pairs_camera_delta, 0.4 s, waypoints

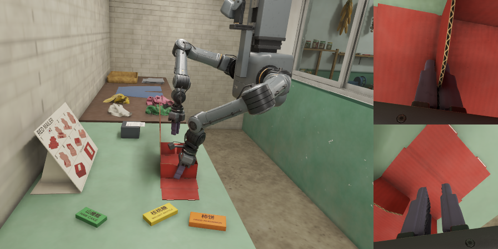R -66 43 1518, -10 94 33, 50 -24 83, 18. L -44 233 1235, -40 87 27, -7 -33 94, 6. Base. Camera 643, 7 -94 -32

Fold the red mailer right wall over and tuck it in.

R: position x=-8 y=-7 z=+45 rotation rx=+2.7 ry=-31.7 rz=-10.0 grip=-18 | L: position x=+0 y=+6 z=+3 rotation rx=+0.1 ry=+0.0 rz=+0.0 grip=-6 | base forward=+0 left=+0 turn_left=+0.0
